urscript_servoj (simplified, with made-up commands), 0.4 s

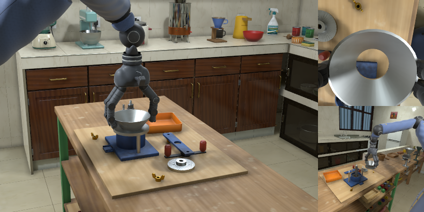R joints 138 35 -125 117 -69 32 -11, 663 -193 179, 0 0 -100, -100 5 0, 110, tips 0 -69 177, 15 63 178, -15 65 179. Torso joints 549. Base. Camera 206 -1338 616, 41 86 -30, 90 -43 2
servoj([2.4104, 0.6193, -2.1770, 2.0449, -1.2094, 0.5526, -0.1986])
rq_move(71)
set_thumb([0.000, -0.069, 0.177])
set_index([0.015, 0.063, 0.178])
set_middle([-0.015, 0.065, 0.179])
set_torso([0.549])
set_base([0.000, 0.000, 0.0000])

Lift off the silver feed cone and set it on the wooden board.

servoj([2.3336, 0.6830, -2.2376, 2.1188, -1.1601, 0.4130, -0.1924])
rq_move(96)
set_thumb([0.000, -0.057, 0.178])
set_index([0.015, 0.052, 0.179])
set_middle([-0.015, 0.059, 0.179])
set_base([0.000, 0.000, -0.0001])
